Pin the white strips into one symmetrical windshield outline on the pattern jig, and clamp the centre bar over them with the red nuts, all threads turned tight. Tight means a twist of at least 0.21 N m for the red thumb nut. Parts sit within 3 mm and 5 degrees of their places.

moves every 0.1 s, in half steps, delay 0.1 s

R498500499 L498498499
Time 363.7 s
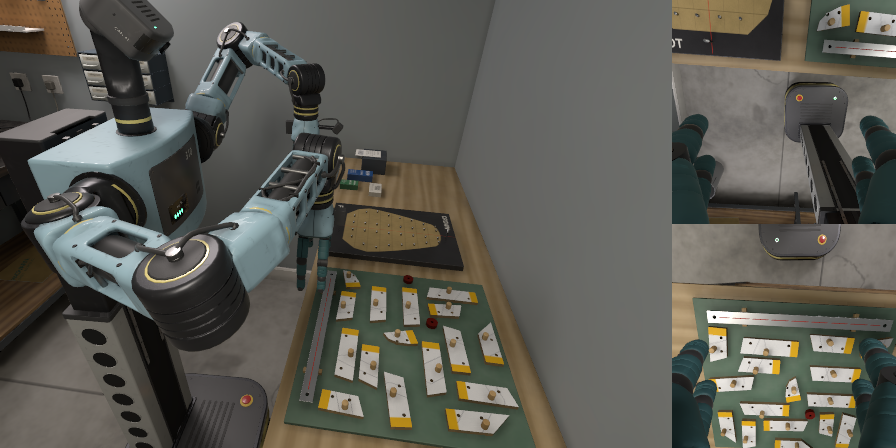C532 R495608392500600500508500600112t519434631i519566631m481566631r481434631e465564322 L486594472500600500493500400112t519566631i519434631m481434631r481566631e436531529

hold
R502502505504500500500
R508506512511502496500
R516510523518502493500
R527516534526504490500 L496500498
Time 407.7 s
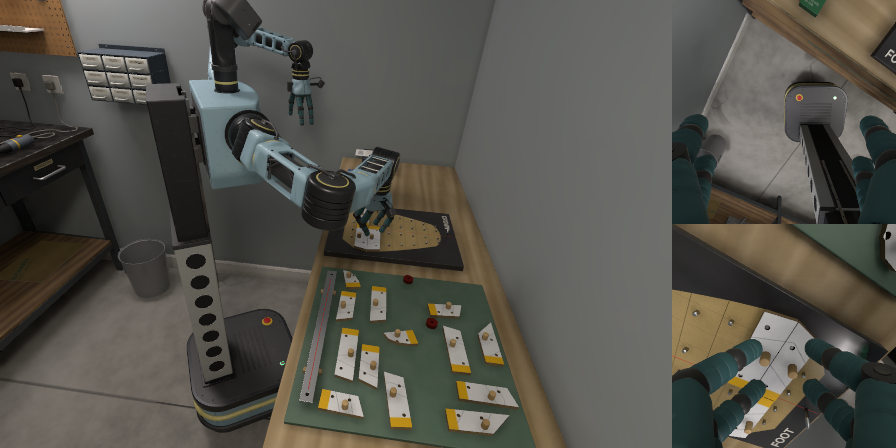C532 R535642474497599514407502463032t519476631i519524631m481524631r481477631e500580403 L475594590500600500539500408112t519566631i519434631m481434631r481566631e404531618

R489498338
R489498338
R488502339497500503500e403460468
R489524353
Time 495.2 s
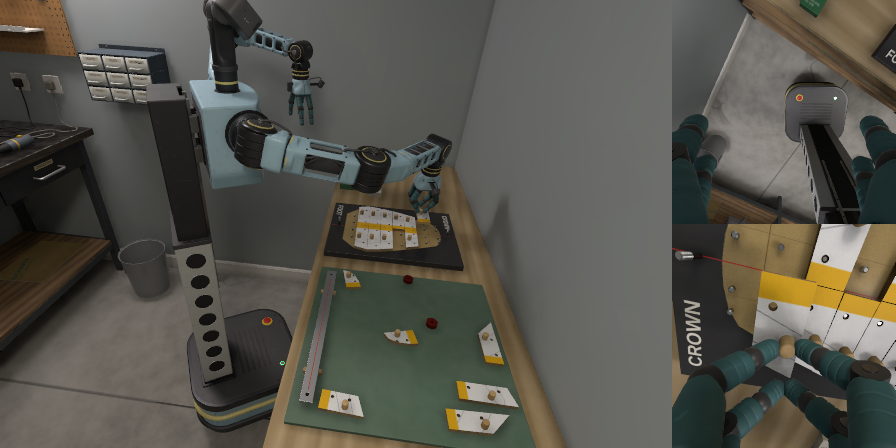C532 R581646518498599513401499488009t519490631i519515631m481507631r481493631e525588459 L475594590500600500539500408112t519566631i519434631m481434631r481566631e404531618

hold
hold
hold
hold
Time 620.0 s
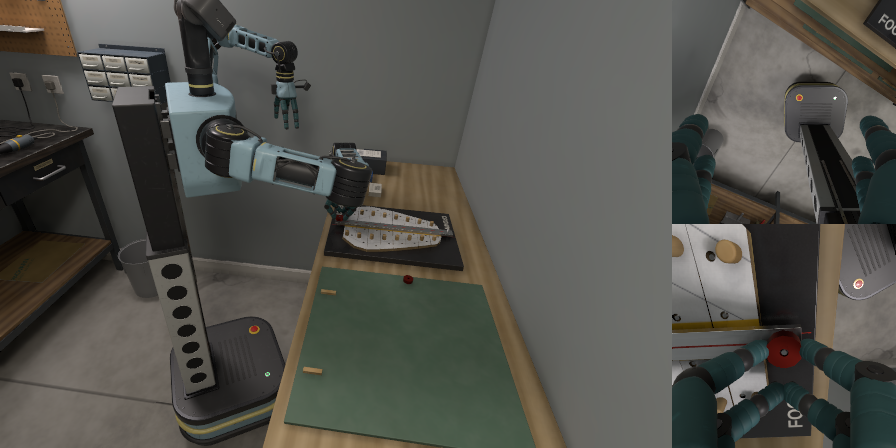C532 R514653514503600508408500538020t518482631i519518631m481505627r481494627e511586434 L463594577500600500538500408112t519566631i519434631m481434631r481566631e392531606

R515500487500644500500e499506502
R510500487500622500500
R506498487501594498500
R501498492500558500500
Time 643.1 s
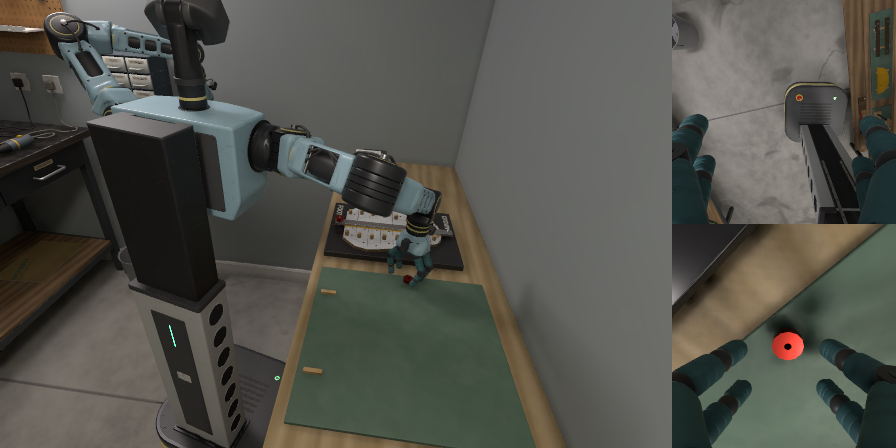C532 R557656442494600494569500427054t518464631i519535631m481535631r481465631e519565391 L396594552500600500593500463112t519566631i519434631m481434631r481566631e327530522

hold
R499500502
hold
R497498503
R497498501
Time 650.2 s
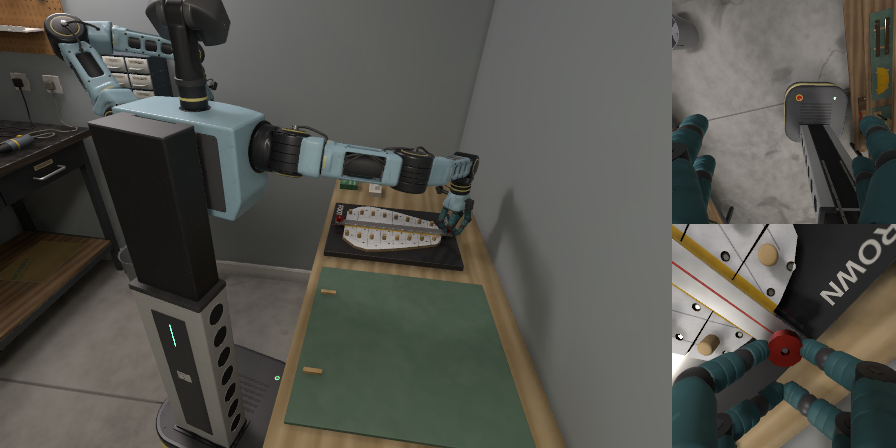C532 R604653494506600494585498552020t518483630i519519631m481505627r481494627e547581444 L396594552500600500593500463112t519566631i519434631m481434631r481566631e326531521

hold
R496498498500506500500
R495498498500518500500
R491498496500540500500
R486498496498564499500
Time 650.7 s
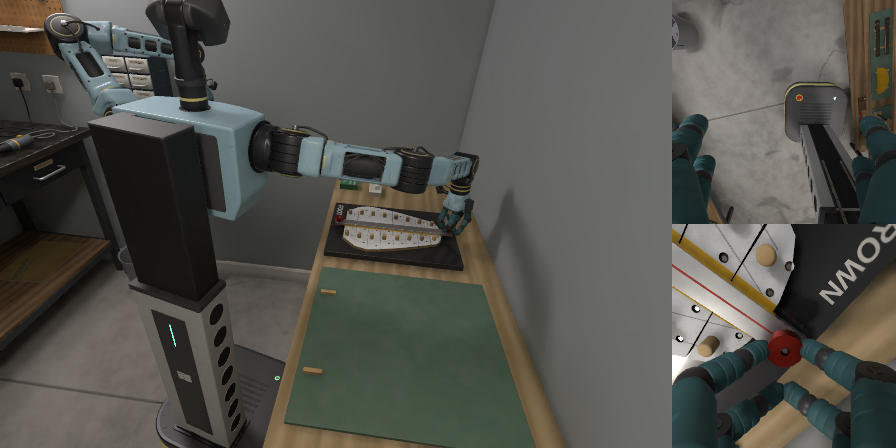C532 R604653494505600494588498547020t518483630i519519631m481505627r481494627e547581444 L396594552500600500593500463112t519566631i519434631m481434631r481566631e326531521

R482498496498596499500e499496506
R478498499500622500500e500496509
R477498503500638500500e500498511
R477500507500646500500e499500513
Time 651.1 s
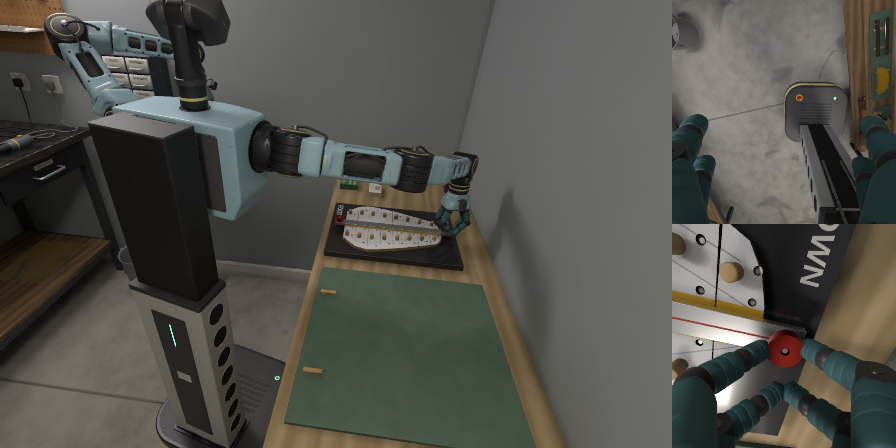C532 R602653493502600492600498502020t518483630i519519631m481505627r481494627e547581445 L396594552500600500593500463112t519566631i519434631m481434631r481566631e326531522

R480498511500646500500
R483498514500648500500
R486498518500646500500
R489500519500648500500i500476489m500490494r500510495
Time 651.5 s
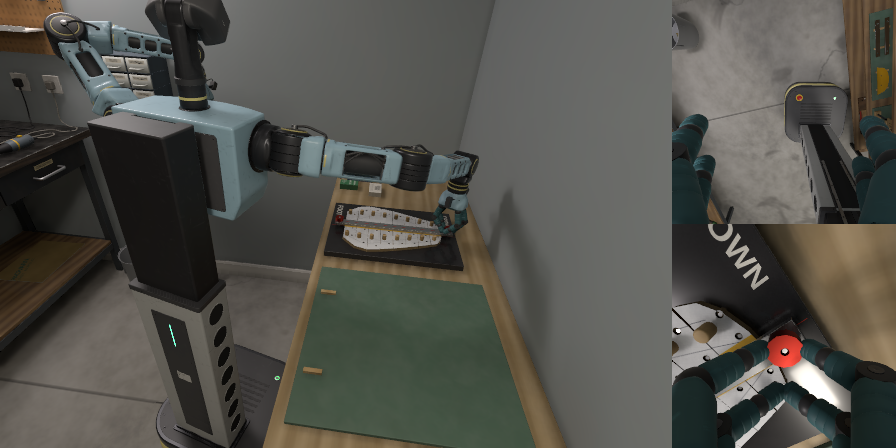C532 R598653495494600494559498419020t518483630i519519631m481505627r481494627e547581447 L396594552500600500593500463112t519566631i519434631m481434631r481566631e326530522

R494500519500646500500
R498500519500646500500
R504498519500646500500
R508498517500648500500
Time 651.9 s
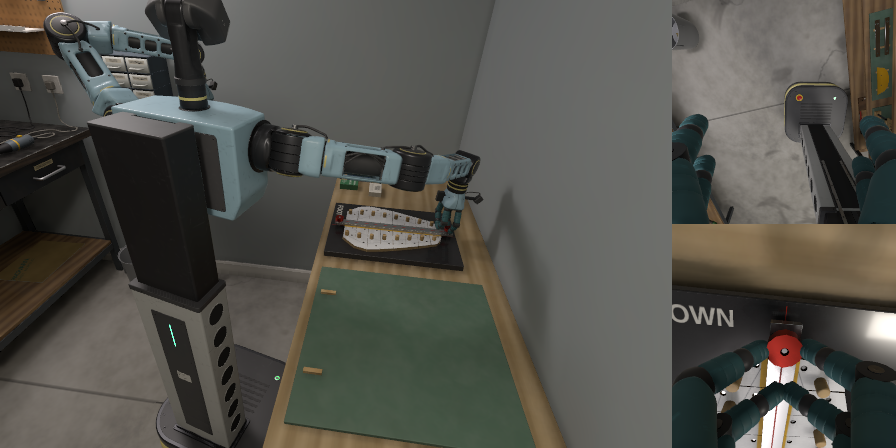C532 R597653499491600500477498403020t518482630i519519631m481505627r481494627e547582448 L396594552500600500593500463112t519566631i519434631m481434631r481566631e326530522

R511498514500648500500
R515500511500648500500
R516500507500648500500
R519500502500646500500
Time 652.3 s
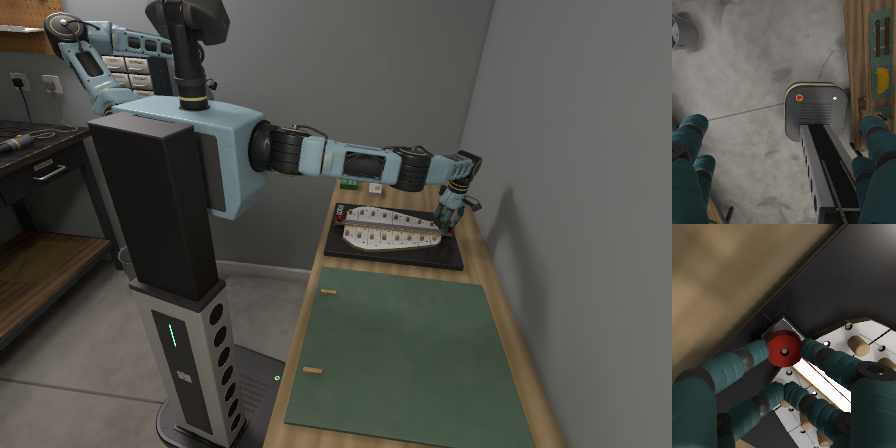C532 R600653502494600506411498455020t518482630i519518631m481505627r481494627e547582448 L396594552500600500593500463112t519566631i519434631m481434631r481566631e326530522

R519498497500646500500
R518498493500646500500
R516498488500648500500
R514498484500648500500e502490495
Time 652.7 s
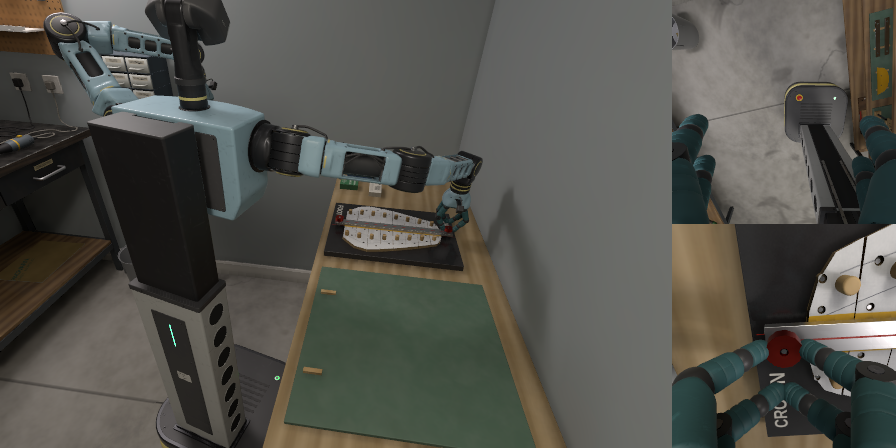C532 R603653502501600508408498538020t518482630i519518631m481505627r481494627e547582446 L396594552500600500593500463112t519566631i519434631m481434631r481566631e326530522

R511498481500648500500
R507500479501648498500
R502498477501648498500
R497498477500642500500
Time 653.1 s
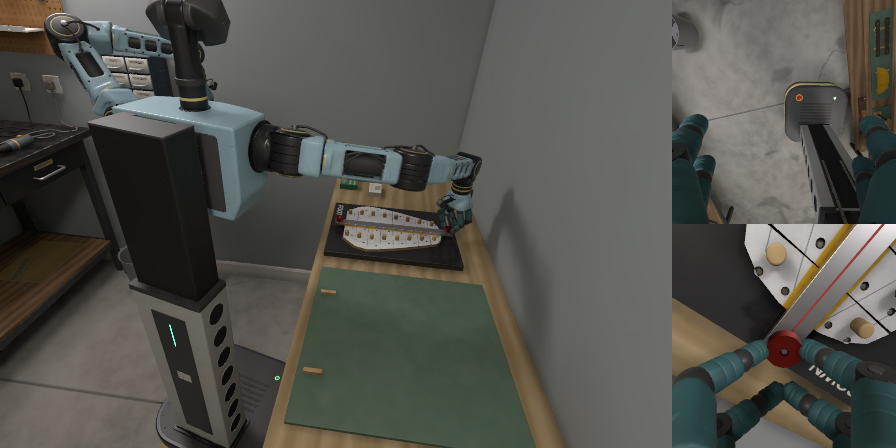C532 R606653499507600504470498595020t518482630i519518631m481505627r481494627e547581445 L396594552500600500593500463112t519566631i519434631m481434631r481566631e326531521

R494500480500622500500
R494500484500594500500
R494498489500558500500
hold
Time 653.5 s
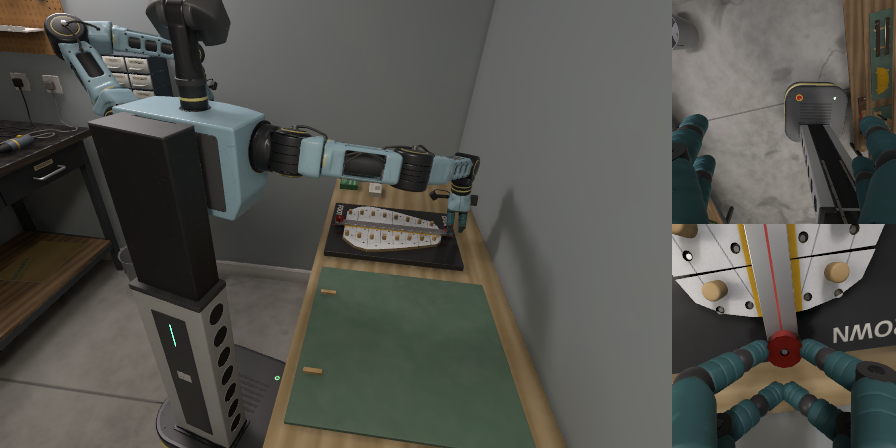C532 R606653496509600499532498595020t518482630i519519631m481505627r481494627e547581444 L396594552500600500593500463112t519566631i519434631m481434631r481566631e326531521

hold
hold
hold
Rt500510497i500481493m500492496r500508496
R496498498500496500500t500503499i500493498m500497499r500503499
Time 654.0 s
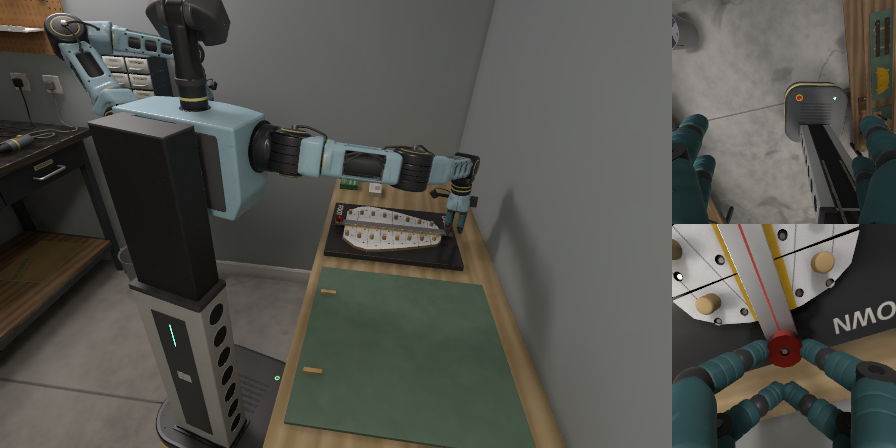C532 R606653496508600498544498590020t518483630i519519631m481505627r481494627e547581444 L396594552500600500593500463112t519566631i519434631m481434631r481566631e326531521

R496498498500490500500t500499500i500501500m500501500r500499500
R497498501500478500500t500497500i500503500m500503500r500497500
R499498506500456500500t500495500i500504500m500505500r500495500
R500496511500432500500t500492500i500506499m500513502r500487502
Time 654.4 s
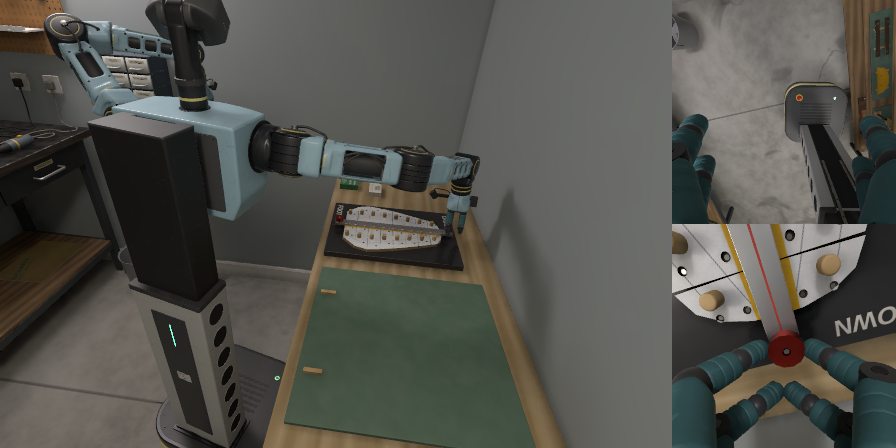C532 R606653496508600499533498594027t518480630i519523631m481508627r481491627e547581444 L396594552500600500593500463112t519566631i519434631m481434631r481566631e326531521

R500494515498400499500t500495501m500514503r500486503
R496492518498376499500i500502500m500513503r500488503
R493492521498360499500r500492502
R489494519498356499500m500505501
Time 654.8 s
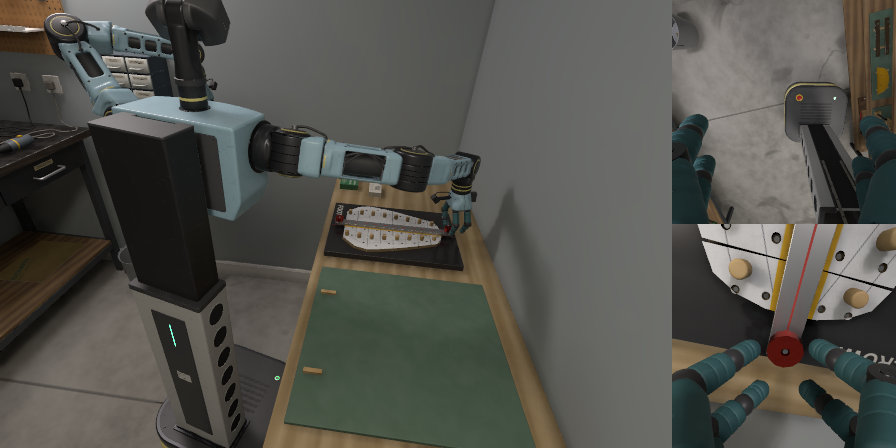C532 R606652499508600503479499598036t518475631i519527631m481521630r481479630e547581445 L396594552500600500593500463112t519566631i519434631m481434631r481566631e326531522

R486496516498354499500i500499500r500497501
R482496512498354499500
R478496510500352500500
R476498505501352498500
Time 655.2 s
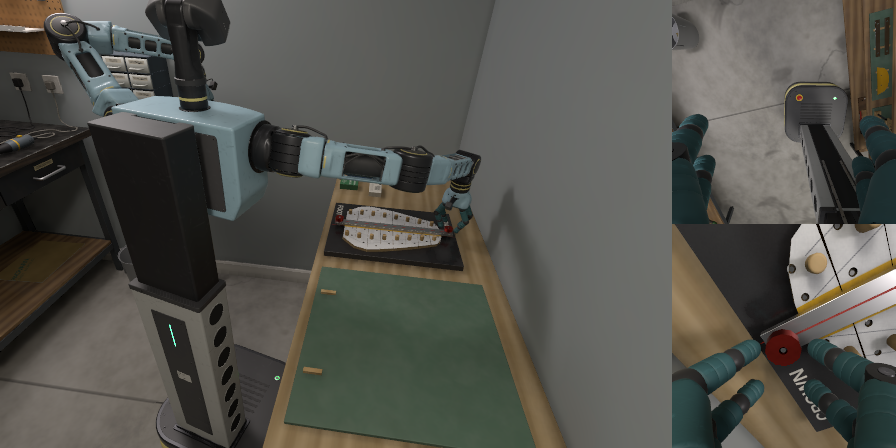C532 R603652502503600507408500538035t518475631i519526631m481525631r481475631e547582446 L396594552500600500593500463112t519566631i519434631m481434631r481566631e326531521

R478498501502354501500m500501500e498496504
R477498497500354500500e498494504
R478498490500354500500
R480498487500352500500
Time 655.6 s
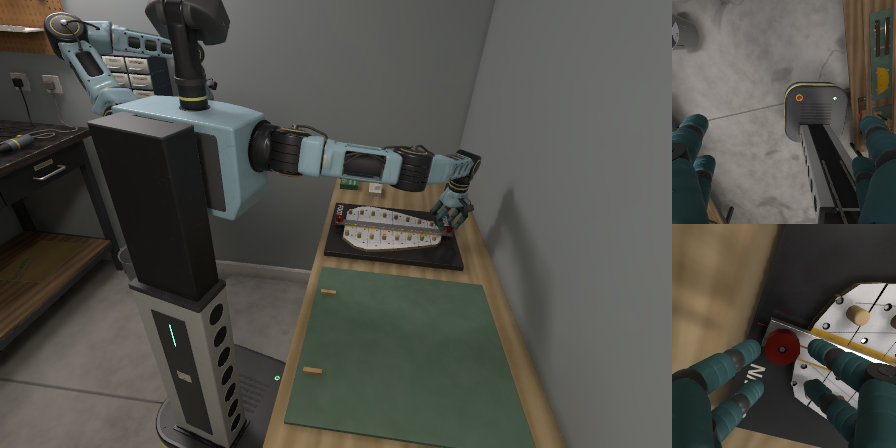C532 R599652502496600507411500455035t518475631i519526631m481525631r481475631e547581446 L396594552500600500593500463112t519566631i519434631m481434631r481566631e326530522

R483498484500354500500
R487498481500354500500
R491498481500354500500
R495498478500352500500
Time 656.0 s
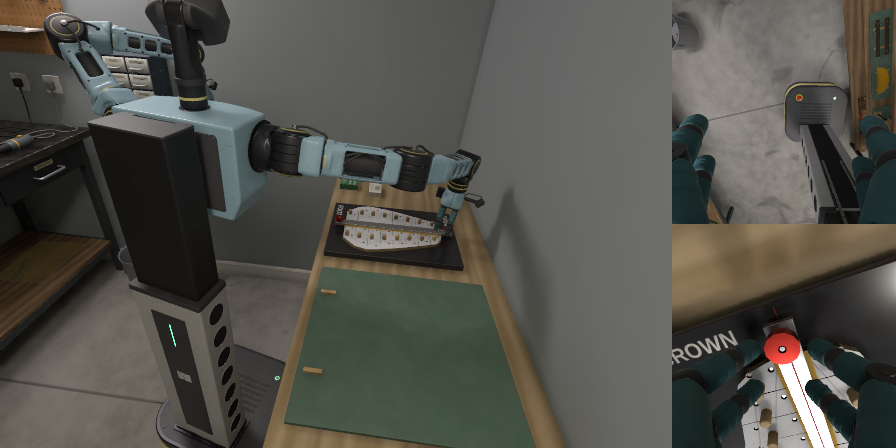C532 R597652499492600501476500403035t518475631i519526631m481525631r481475631e547581446 L396594552500600500593500463112t519566631i519434631m481434631r481566631e326531522

R499498478500352500500
R503498477500352500500
R508498482500354500500
R512498483500354500500
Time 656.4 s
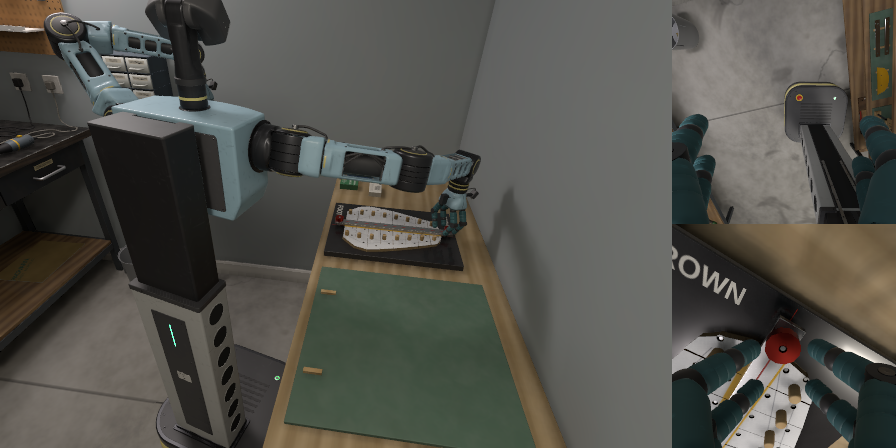C532 R598652495494600495559500419035t518475631i519526631m481525631r481475631e547581446 L396594552500600500593500463112t519566631i519434631m481434631r481566631e326531522

R515498487500354500500
R517498490500354500500
R518498495500354500500
R518498499500358500500
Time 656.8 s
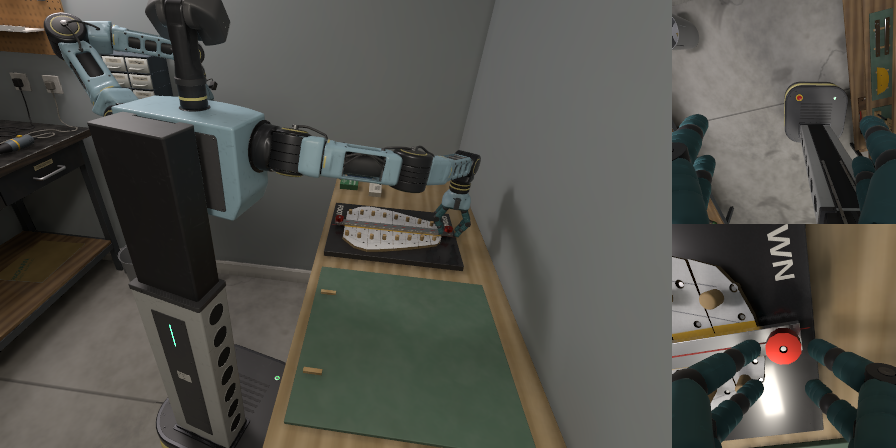C532 R601652493500600492600500492035t518475631i519526631m481525631r481475631e547582446 L396594552500600500593500463112t519566631i519434631m481434631r481566631e326531522

R514498502500378500500e502494505
R510498502500404500500
R505496502500442500500
hold
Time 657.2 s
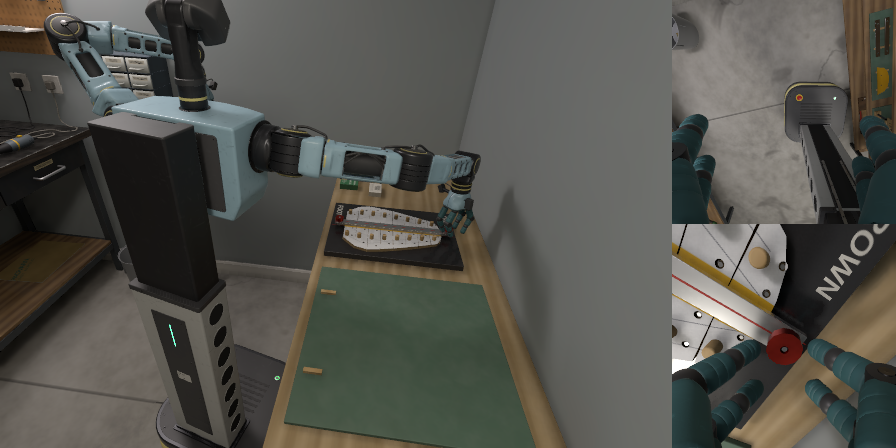C532 R604652494504600493586500551035t518475631i519526631m481525631r481475631e547581446 L396594552500600500593500463112t519566631i519434631m481434631r481566631e326531521

hold
hold
hold
R496502498t500505500i500494500m500495500r500505500
R496504498i500489500m500490500
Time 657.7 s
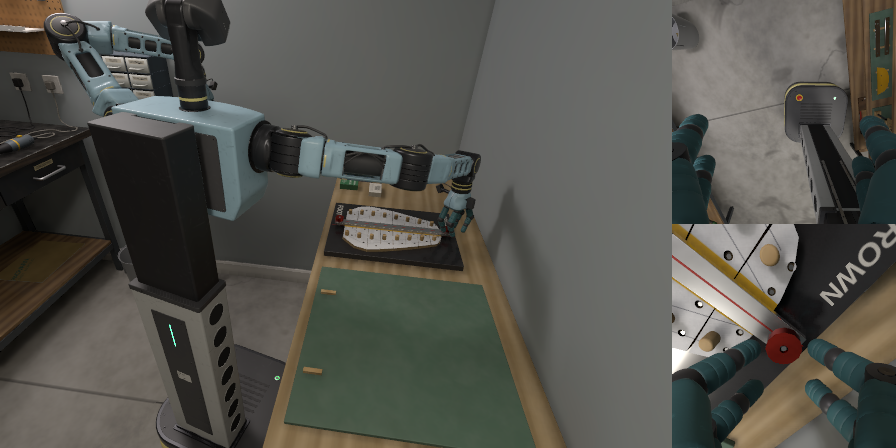C532 R604652494504600493584500554033t518476631i519525631m481525631r481475631e547581446 L396594552500600500593500463112t519566631i519434631m481434631r481566631e326531521

Rt500506500r500506500
R498500499499504497500t500505500i500495500m500496500r500506500
R496498498498512499500t500503500i500501500m500497501r500505500
R495498498498524499500t500506498i500490497m500493498r500508497
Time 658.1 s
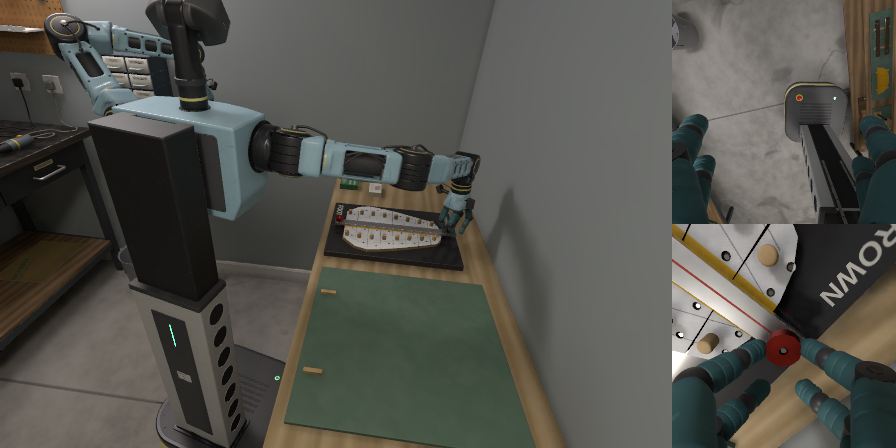C532 R604652494505600493585500553023t518480632i519520632m481517631r481482631e547581446 L396594552500600500593500463112t519566631i519434631m481434631r481566631e326531521

R491500496500548500500t500511496i500481493m500485494r500514494
R487500494500572500500
R482498496500602500500t500506498i500489496m500497498r500503499
R479498497500626500500t501507497i500487495m500500499r500501500
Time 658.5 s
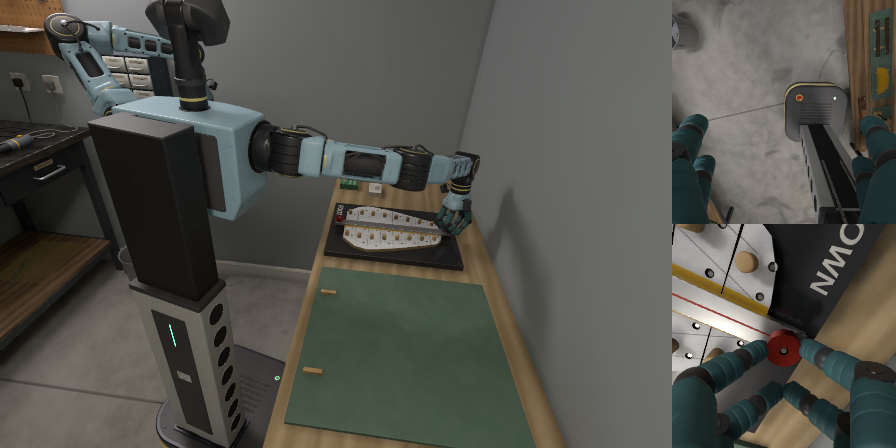C532 R603653494502600492597500525021t518482631i519519631m481506627r481493627e547581446 L396594552500600500593500463112t519566631i519434631m481434631r481566631e326531522

R478498501500640500500t501509497i500484494m500498499r500502499
R478498505500644500500t500511496i500482493m500495498r500505498
R480498511500646500500t500512496i500480492m500493497r500507497
R481498513500646500500t500514495i500478491m500492496r500508496
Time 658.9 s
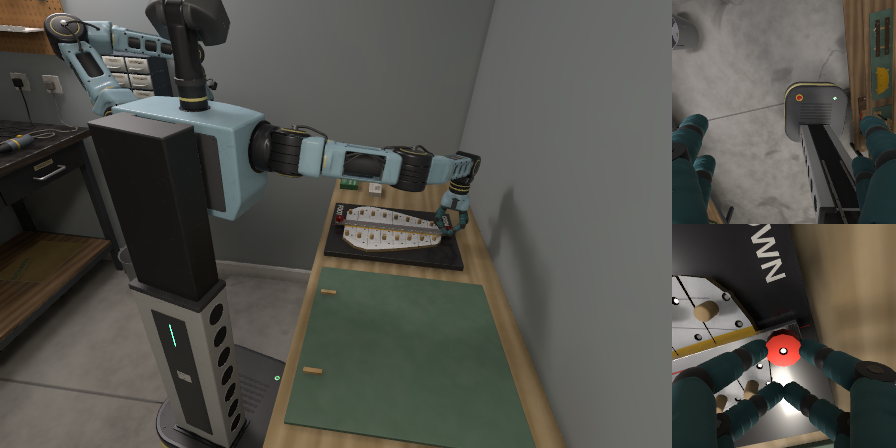C532 R599653494495600493585500448021t518481631i519518631m481506627r481493627e547581446 L396594552500600500593500463112t519566631i519434631m481434631r481566631e326531521

R486498516500646500500i500477490m500491496r500509496
R490498517500646500500
R494498519500646500500
R497498521500646500500
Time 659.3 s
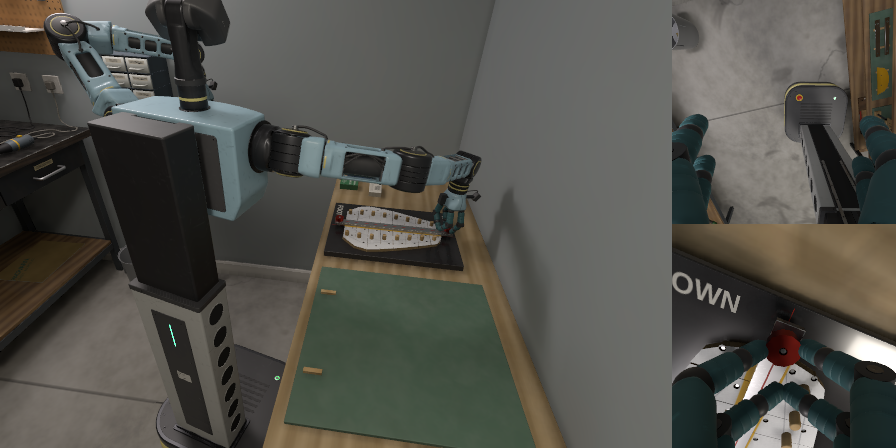C532 R597653498491600499505500400020t518481631i519518631m481505627r481494627e547582446 L396594552500600500593500463112t519566631i519434631m481434631r481566631e326531521

R503498519500646500500
R507498518500646500500e501494503
R511498516500646500500
R514498513500648500500
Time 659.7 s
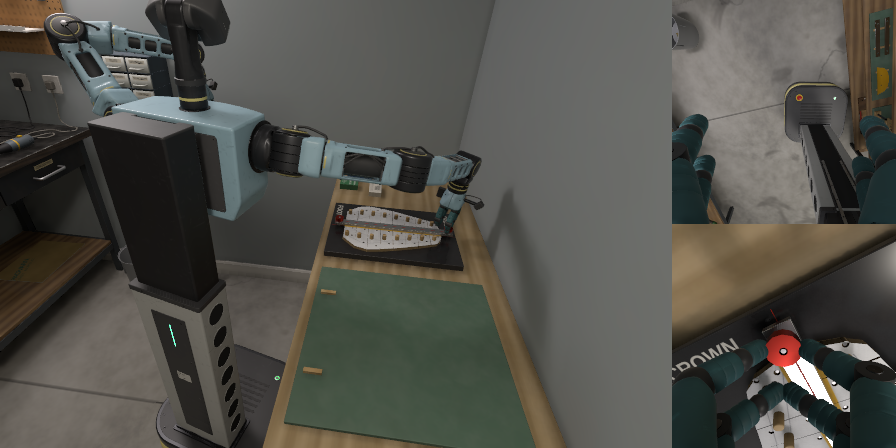C532 R599653501494600506428500431020t518482631i519518631m481505627r481494627e547581446 L396594552500600500593500463112t519566631i519434631m481434631r481566631e326531521

R516498507500648500500
R518498504500646500500
R518498499500646500500
R518498495500646500500
